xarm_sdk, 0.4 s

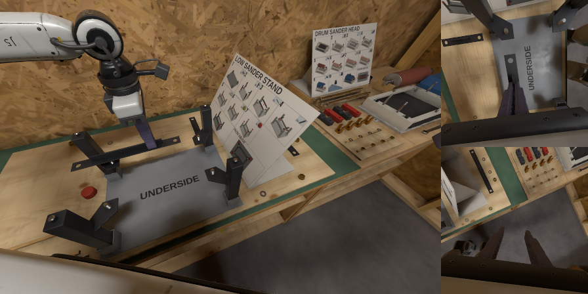R 377 -349 323, 23 -8 -97, -6 -100 7, 54. L 424 256 169, 0 0 -100, -87 -50 0, 3. Base. Head 9 49. Camera 147 12 506, 65 10 -75, 15 -99 0
right.set_servo_cartesian([377.2, -348.7, 322.8, 176.0, -13.6, -2.6])
right.set_gripper_position(356)
left.set_servo_cartesian([423.5, 256.5, 168.8, 179.9, 0.0, -60.0])
left.set_gripper_position(23)
base.move(0.0, 0.0, 0.0)
head.move(8.9, 48.9)

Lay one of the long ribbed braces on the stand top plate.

right.set_servo_cartesian([377.0, -348.8, 322.8, 176.0, -13.7, -2.6])
left.set_servo_cartesian([424.6, 255.9, 159.7, 179.7, 0.6, -60.0])
left.set_gripper_position(0)
base.move(0.0, 0.1, 0.0)
